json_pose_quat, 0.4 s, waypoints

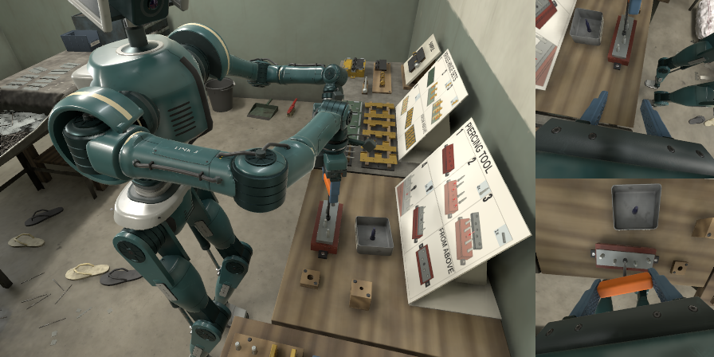R 450 36 977, 0 0 -100, 32 -95 0, 79. L 419 261 965, 1 -57 -82, -100 0 -1, 58. Base. Camera 498 -650 1548, -23 75 -62, 97 25 -6
{"right": {"position": [0.450, 0.036, 0.977], "rotation": [0.001, 0.987, 0.160, 0.002], "gripper": 0.079}, "left": {"position": [0.419, 0.261, 0.965], "rotation": [0.209, 0.673, -0.677, 0.214], "gripper": 0.058}, "base": [0.000, 0.000, 0.000]}

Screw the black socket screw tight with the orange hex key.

{"right": {"position": [0.451, 0.036, 0.977], "rotation": [0.000, 0.810, 0.586, -0.002], "gripper": 0.065}, "left": {"position": [0.419, 0.261, 0.966], "rotation": [0.208, 0.678, -0.671, 0.216]}}
